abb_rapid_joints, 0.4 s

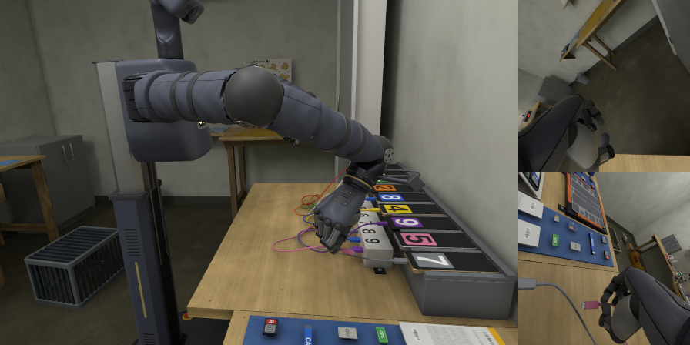R joints 92 42 -117 83 -82 103 -13, 472 -330 79, -14 13 -98, -66 -75 0, 0, tips 13 40 106, 19 51 108, 7 44 68, -10 41 60, -21 40 55. L joints 110 64 -127 112 -95 108 -29, 388 414 148, -18 -6 -98, 35 -94 0, 6, tips 18 -32 106, 18 -62 108, 6 -44 74, -10 -40 66, -22 -39 60. Torso joints 704. Base. Camera 388 -951 432, -11 96 -28, 99 9 -5
T_ROB_R: MoveAbsJ [91.9,41.7,-116.8,83.0,-81.7,103.0,-12.9], vmax, fine, tool0;
T_ROB_R: g_MoveTo 0.0;
T_ROB_R: Set_thumb [12.7,39.6,106.0];
T_ROB_R: Set_index [19.2,50.6,108.3];
T_ROB_R: Set_middle [6.8,44.1,67.7];
T_ROB_R: Set_ring [-9.7,41.4,60.4];
T_ROB_R: Set_little [-21.5,40.2,54.7];
T_ROB_L: MoveAbsJ [110.3,63.8,-126.7,111.6,-95.4,107.7,-28.7], vmax, fine, tool0;
T_ROB_L: g_MoveTo 6.1;
T_ROB_L: Set_thumb [17.7,-31.9,106.3];
T_ROB_L: Set_index [17.8,-62.4,107.7];
T_ROB_L: Set_middle [6.4,-43.5,74.2];
T_ROB_L: Set_ring [-10.0,-39.8,66.2];
T_ROB_L: Set_little [-21.6,-39.5,59.8];
Set_torso [703.9];
Set_base [0.0,0.0,0.0];

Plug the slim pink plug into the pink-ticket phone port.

T_ROB_R: MoveAbsJ [93.1,35.1,-118.1,84.2,-92.3,101.7,-29.6], vmax, fine, tool0;
T_ROB_R: Set_thumb [18.8,49.6,101.0];
T_ROB_R: Set_index [21.2,41.6,102.3];
T_ROB_R: Set_middle [6.8,44.1,65.4];
T_ROB_R: Set_ring [-9.7,41.6,58.1];
T_ROB_R: Set_little [-21.5,41.2,53.4];
T_ROB_L: g_MoveTo 6.2;
T_ROB_L: Set_thumb [17.6,-31.1,106.2];
T_ROB_L: Set_index [17.9,-62.2,108.4];
T_ROB_L: Set_middle [6.4,-43.4,74.6];
T_ROB_L: Set_ring [-10.1,-39.9,66.3];
T_ROB_L: Set_little [-21.4,-39.5,59.8];
Set_base [0.1,0.0,0.0];
